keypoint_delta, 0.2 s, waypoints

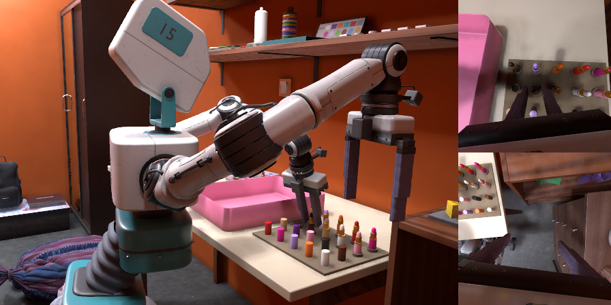R 270 217 721, 0 100 0, 30 0 -95, 128. L 261 412 1173, 25 94 23, 68 0 -74, 35. Base. Camera 463, 0 17 98, 100 -2 0

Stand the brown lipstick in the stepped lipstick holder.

R500500500 L500506500500499500500500500 B500500500
